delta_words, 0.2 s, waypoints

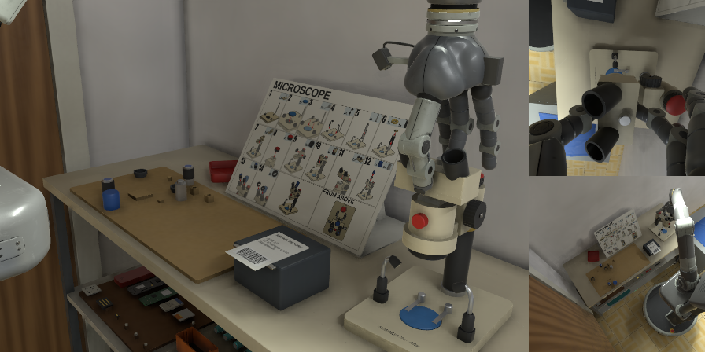R 230 226 667, 3 100 2, 71 -3 71, 43, tips 0 -35 175, 30 99 175, 0 31 178, -30 95 176. Base. Camera 473, 0 34 94, 100 -1 0

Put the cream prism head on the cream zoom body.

R down 4 tipaway 0 close 15t500531489i500500500m500454478r500500500 B500500500
